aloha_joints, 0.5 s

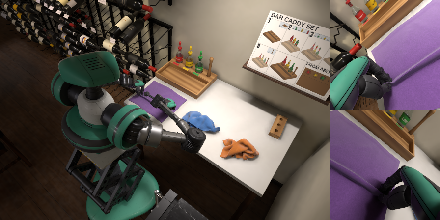R joints 65 49 -84 125 26 -80 82, 437 -95 17, 0 1 -100, 100 -3 0, 1, tips 15 35 125, 24 50 126, 7 51 126, -10 43 56, -22 42 51. L joints 23 42 -38 127 15 -83 50, 443 143 18, 1 1 -100, -100 2 -1, 0, tips 15 -37 125, 24 -50 126, 6 -51 126, -10 -43 56, -22 -42 51. Torso joints 236. Base. Camera -306 -697 1169, 49 41 -77, 63 -78 -1
[0.397, 0.733, -0.661, 2.223, 0.263, -1.445, 0.869, 0.00, 0.015, -0.037, 0.125, 0.024, -0.050, 0.126, 0.006, -0.051, 0.126, -0.010, -0.043, 0.056, -0.022, -0.042, 0.051, 1.141, 0.849, -1.466, 2.189, 0.450, -1.400, 1.434, 0.01, 0.015, 0.035, 0.125, 0.024, 0.050, 0.126, 0.007, 0.051, 0.126, -0.010, 0.043, 0.056, -0.022, 0.042, 0.051, 0.236, 0.000, 0.000, 0.000]

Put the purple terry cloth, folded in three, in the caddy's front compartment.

[0.459, 0.709, -0.636, 2.225, 0.309, -1.515, 0.846, 0.00, 0.021, -0.078, 0.102, 0.017, -0.029, 0.115, 0.005, -0.032, 0.114, -0.011, -0.043, 0.056, -0.022, -0.042, 0.051, 1.184, 0.846, -1.421, 2.190, 0.522, -1.432, 1.384, 0.00, 0.021, 0.078, 0.101, 0.018, 0.030, 0.116, 0.004, 0.031, 0.113, -0.010, 0.043, 0.056, -0.022, 0.042, 0.051, 0.236, 0.000, 0.000, 0.000]
